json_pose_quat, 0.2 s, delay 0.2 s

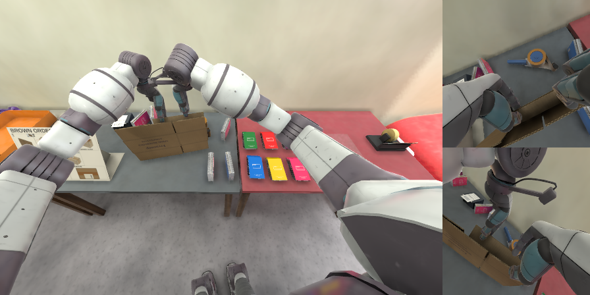R 700 4 339, -9 0 -100, 99 6 -9, 25, tips 21 35 153, 30 80 154, 6 81 154. L 747 123 272, -55 0 -83, -83 0 55, 0, tips 22 -50 152, 30 -67 153, 6 -70 153. Base. Head -14 52. Camera 120 -20 767, 60 -15 -78, -25 -97 0
{"right": {"position": [0.700, 0.004, 0.339], "rotation": [0.031, -0.686, -0.726, 0.031], "gripper": 0.025, "thumb": [0.021, 0.035, 0.153], "index": [0.030, 0.080, 0.154], "middle": [0.006, 0.081, 0.154]}, "left": {"position": [0.747, 0.123, 0.272], "rotation": [0.203, 0.677, -0.677, -0.203], "gripper": 0.000, "thumb": [0.022, -0.050, 0.152], "index": [0.030, -0.067, 0.153], "middle": [0.006, -0.070, 0.153]}, "base": [0.000, 0.000, 0.000], "head": [-0.251, 0.902]}

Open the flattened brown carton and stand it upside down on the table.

{"right": {"position": [0.700, 0.006, 0.338], "index": [0.030, 0.081, 0.154]}, "left": {"position": [0.747, 0.124, 0.271], "rotation": [0.202, 0.677, -0.678, -0.203], "thumb": [0.024, -0.068, 0.144], "index": [0.029, -0.055, 0.148], "middle": [0.006, -0.065, 0.151]}, "head": [-0.253, 0.902]}
